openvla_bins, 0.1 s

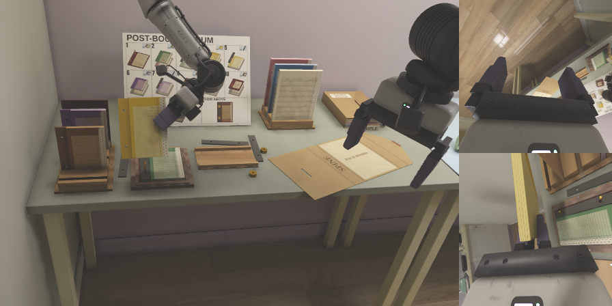R -171 -76 1038, -72 69 -11, -16 -1 99, 9. L 222 6 586, -26 82 52, -74 -51 44, 94. Base. Camera 693, 9 -83 -54

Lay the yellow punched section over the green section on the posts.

130 129 132 115 131 126 17 128 128 128 128 128 128 255 128 128 128
